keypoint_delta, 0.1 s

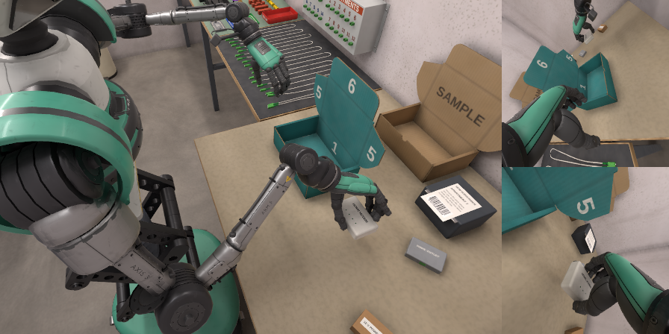R 218 573 335, 28 86 -43, 91 -10 39, 54, tips 13 7 124, 21 75 125, 4 76 126, -12 71 122, -28 90 109. L 36 527 770, 15 99 4, -63 6 77, 75, tips 15 -2 125, 21 -92 126, 4 -92 126, -13 -92 122, -27 -93 108. Base. Camera 693, -3 76 65, 100 4 0

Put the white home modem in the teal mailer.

R501498559514498507488500493t499515499i500493499m500495499r500497499l500500500 L500500500497500503502500496t500500500i500500500m500500500r500500500l500500500 B500500500
